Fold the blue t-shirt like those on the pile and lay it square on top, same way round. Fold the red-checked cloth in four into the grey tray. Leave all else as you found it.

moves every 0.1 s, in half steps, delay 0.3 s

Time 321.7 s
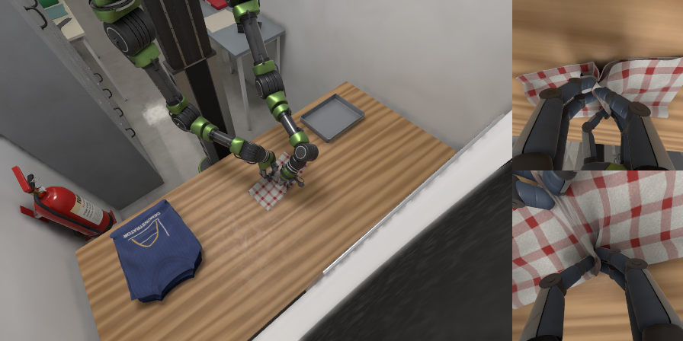C558 R494759397509598484419497442000t500489644i512505647m488506646e403693442 L513751385493598517419504442000t500505644i512489646m488494646e498674462

R500470507496494495500 L497478500499494502500
R500466507496494495500 L497476500499492502500
R500462507496494495500 L498476499499492502500
R500460507496492495500 L498474499500492503500
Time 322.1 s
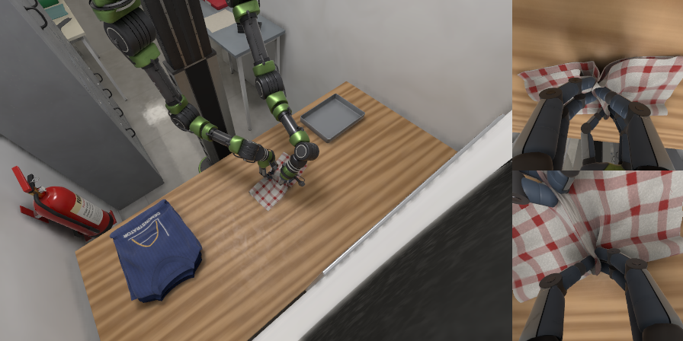C558 R494756398511598483420498440000t500489644i512504647m488506647e401694443 L513749385492598517420504440000t500505644i512489646m488494646e498674463

R500460507496492495500 L498474499499492504500
R501462508496492495500 L497474500499492504500
R501462508495492494500 L499476502499492504500
R500462510495492494500 L499476502500492503500
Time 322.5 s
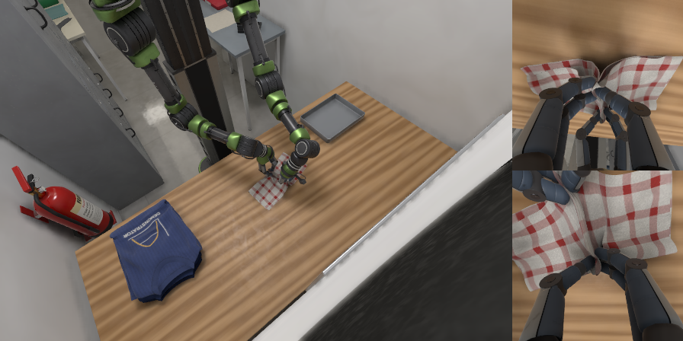C558 R494750399515597481423500437000t500489644i512504647m488506647e399694444 L513745384490598517423503437000t500505644i512489646m488494646e498675464

R499464509496494495500 L499476502
R500468507496494495500 L498478499499494502500
R500472507498494496500 L498480499499494502500
R498476506498494496500 L500484500499494502500
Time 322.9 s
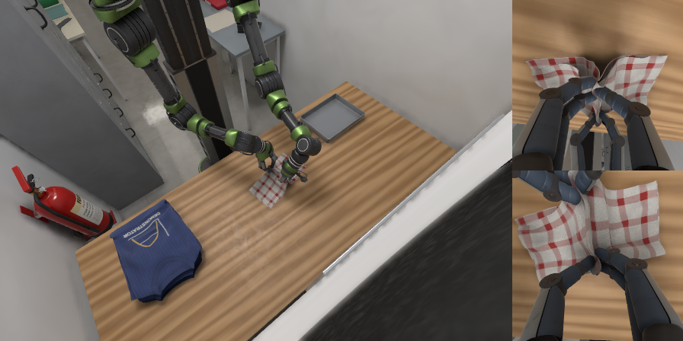C558 R495744400519596479425500433000t500489644i512504647m488506647e398694445 L513741384487598516425501433000t500505644i512489646m488494646e498676465

L500488500
hold
hold
R498498503
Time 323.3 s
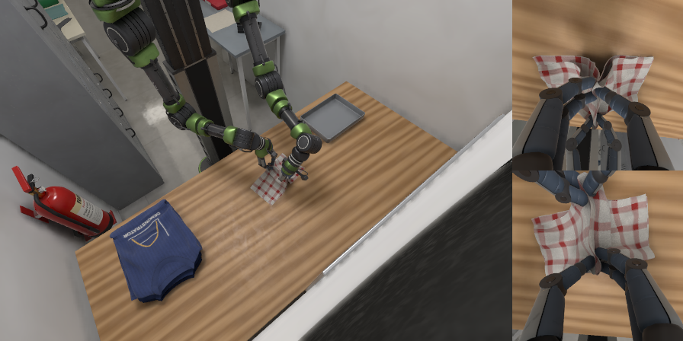C558 R495740400522595479428501431000t500489644i512504647m488506647e397694446 L513739384485598515428500431000t500505644i512489646m488494646e498677466

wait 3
R498488503498500499500 L500488500
R498478503498502499500 L500478500
R497468505497502498500 L500468500498502499500
R497462505497502498500 L497462500
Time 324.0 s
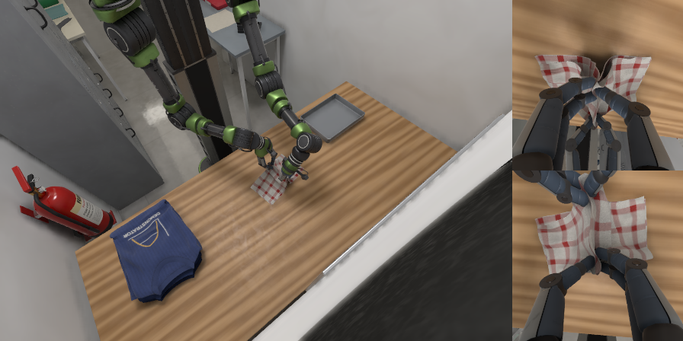C558 R495739400522595479428501431000t500489644i512504647m488506647e397695446 L513738384485598515428500431000t500505644i512489646m488494646e498677466

R497458505495502497500 L494458501500504500500
R497456505496504495500 L494456501500504500500
R495454507496504495500 L493456503500504500500
R495454507496504495500 L490456503498504499500
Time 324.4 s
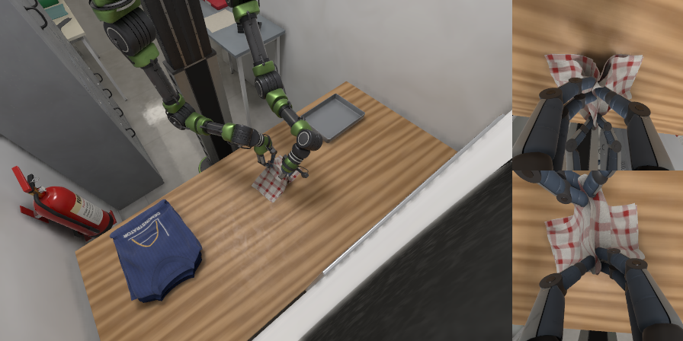C558 R495735400523595477427501431000t500489644i512504647m488506647e396695446 L513734384485598515427500431000t500505644i512489646m488494646e497677467

R494456508495502497500 L488458503
R494460508493504495500 L487462505499504502500
R493464510493504495500 L484468506499506502500
R490470510496506495500 L481472506500506500500
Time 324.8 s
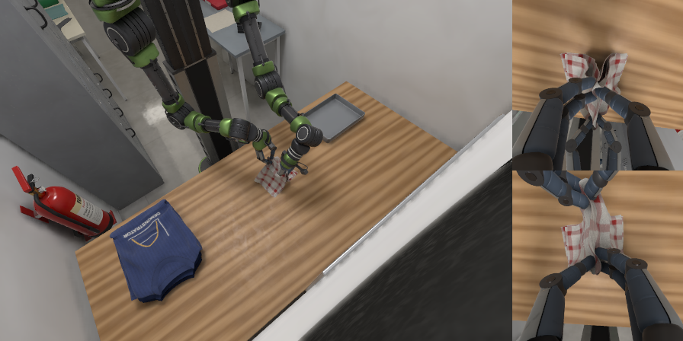C558 R495727401525593474426501433000t500489644i512504647m488506647e395695447 L511726384486598515426500433000t500505644i512489646m488494646e497677467

R486472512496506495500 L477474508498506499500
R480474515495506497500 L473476510498506499500
R474476519495506497500 L467478516498506499500
R468480524497506498500 L463480518500506500500
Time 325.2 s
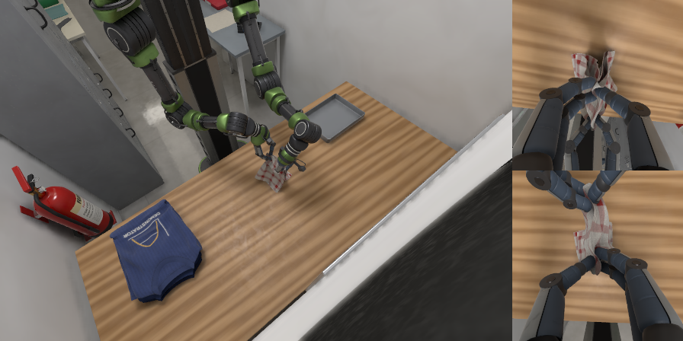C558 R494722402526592471424501435000t500489644i512504647m488506647e394695448 L509721385486598515424499435000t500505644i512489646m488494646e496678467

R463482525497506498500 L460482521500506500500
R459484527497506498500 L457484523500506500500
R459486527497506498500 L457486523500506500500
R459488527497506498500 L457490523500506500500
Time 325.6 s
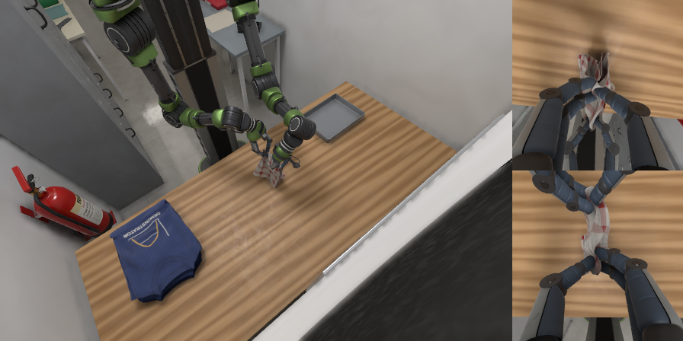C558 R489718405527591468422501438000t500490644i512504647m488506647e390695451 L504718387487598515422499438000t500505644i512489646m488494646e494679469

R459490527497506498500 L457492523498506499500
R459492527 L459494523
R463494525497504498500 L463496520500504500500
R465496522 L468496517500504500500
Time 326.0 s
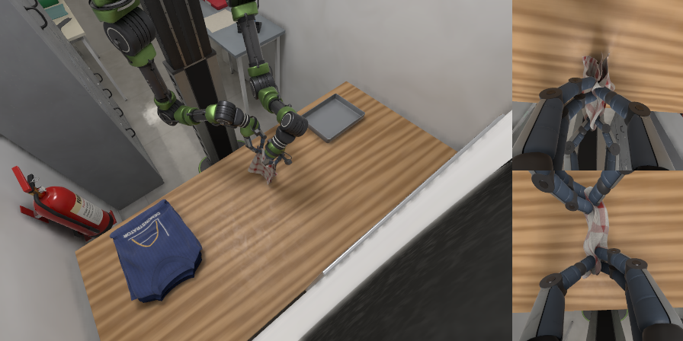C558 R483716409527590466420501440000t500490644i512504647m488506647e383696455 L497716391488598515420499441000t500505644i512489646m488493646e490682472

R477498515 L477498511
hold
hold
hold
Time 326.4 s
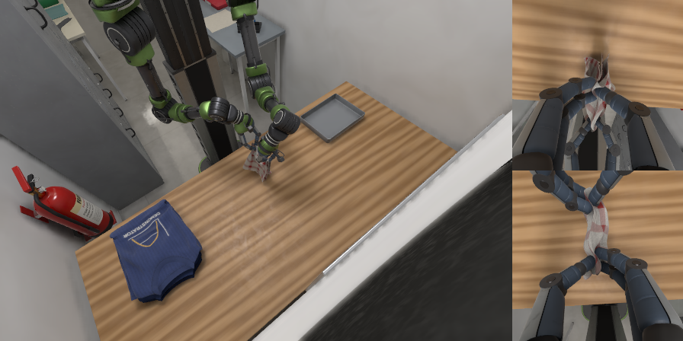C558 R477715412527589464418501442000t500490644i512504647m488506647e375695458 L491715394488598515418499443000t500505644i512489646m488493646e487684475

hold
hold
hold
hold
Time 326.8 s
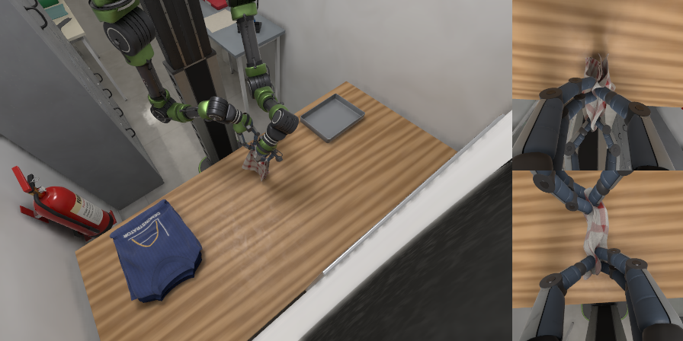C558 R476715413527589464418501442000t500490644i512504647m488506647e374695459 L490715394488598515418499443000t500505644i512489646m488493646e487684475

hold
L500494503
L499488504
L498480503
L498476503
L497476505
L497480505
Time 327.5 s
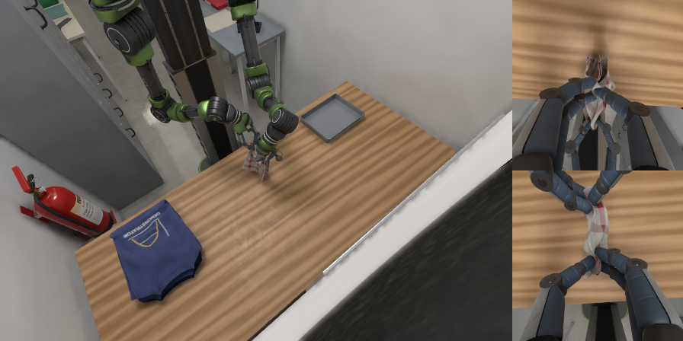C558 R476715413527589464418501442000t500490644i512504647m488506647e374695459 L490714394488598515418499443000t500505644i512489646m488494646e487685475

L498486503
hold
hold
hold
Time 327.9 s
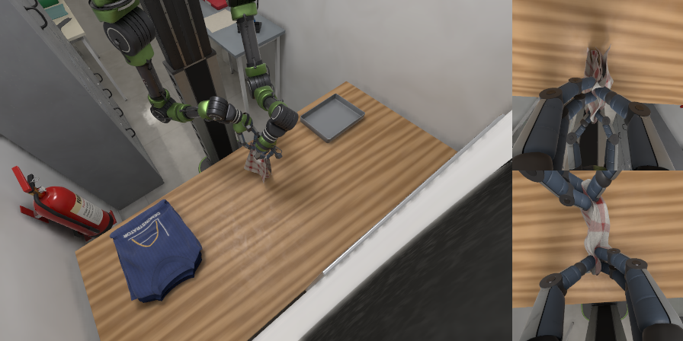C558 R476715413527589464418501442000t500490644i512504647m488506647e374695459 L489711395489598515418499443000t500505644i512489646m488494646e487684475

hold
hold
hold
hold
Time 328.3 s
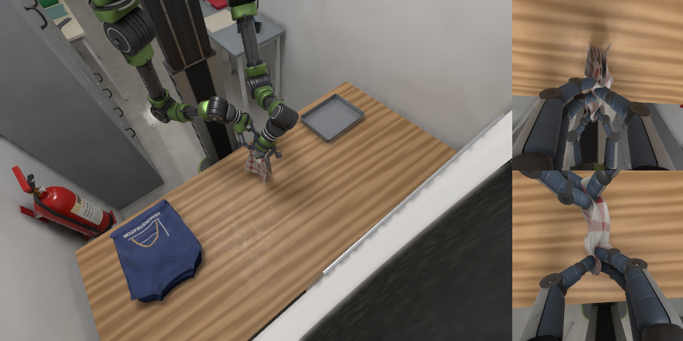C558 R476715413527589464418501442000t500490644i512504647m488506647e374695459 L489710395488598515418499443000t500505644i512489646m488494646e487684475

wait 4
B500502500
B500508500
B499517500
B497526500
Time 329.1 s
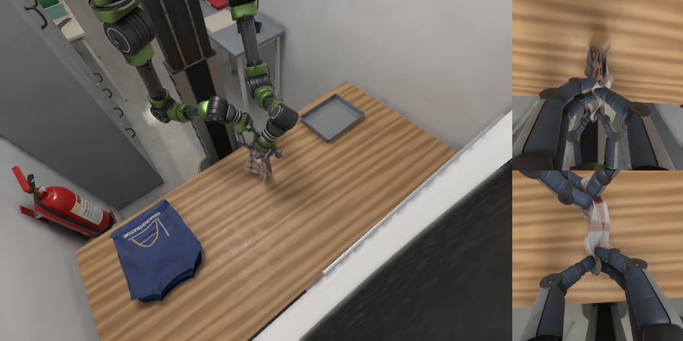C558 R476715413527589464418501442000t500490644i512504647m488506647e374695459 L489710395488598515418499443000t500505644i512489646m488494646e487684475

B496534500
B496542500
B496549500
B495555501
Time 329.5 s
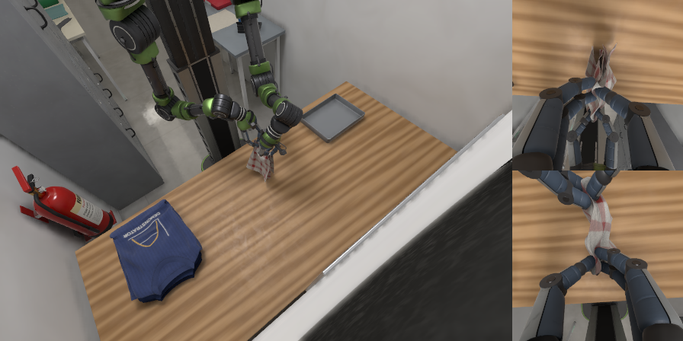C558 R482715418527589464418502442000t500490644i512504647m488506647e379695463 L495711400489598515418500443000t500505644i512489646m488494646e492684479

B494560501
L500498503 B494564500
B494566500
B493567500
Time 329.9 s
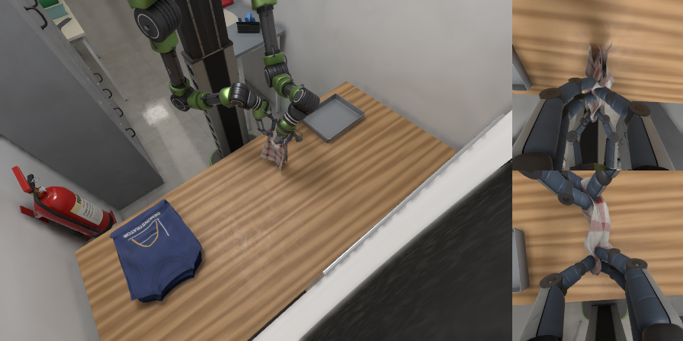C558 R499715433527589464419502442000t500490644i512504647m488506647e395695477 L513711415489598515418499443000t500505644i512489646m488494646e508684493

B493568500
B494567500
B494564501
B494561501
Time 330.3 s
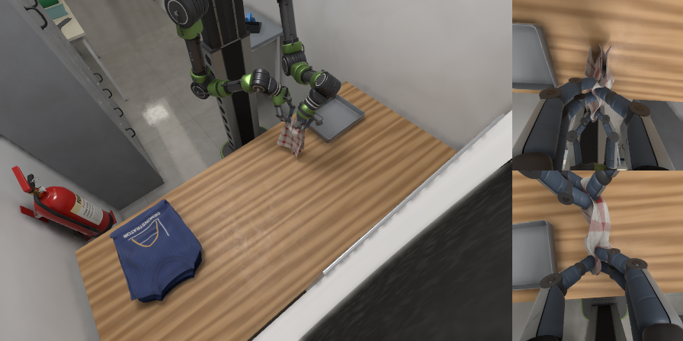C558 R522715453527589464419501442000t500490644i512504647m488506647e416695496 L535710435488598515418499443000t500505644i512489646m488494646e530684512

B495556500
B495550500
B496544500
B496536500
